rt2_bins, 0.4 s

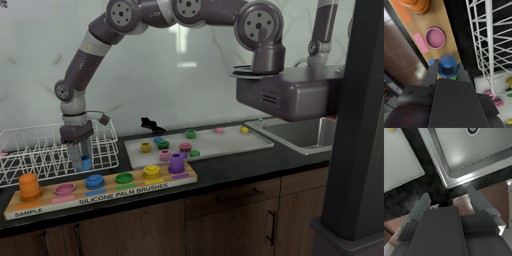R 327 -244 200, 12 -3 -99, -21 -98 0, 94. L 324 629 105, 0 0 -100, 86 -51 0, 45. Base. Camera -492 554 451, 89 -32 -31, -34 -94 -2

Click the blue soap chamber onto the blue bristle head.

0 128 128 128 128 128 128 0 128 126 128 128 128 128 170 128 128 128
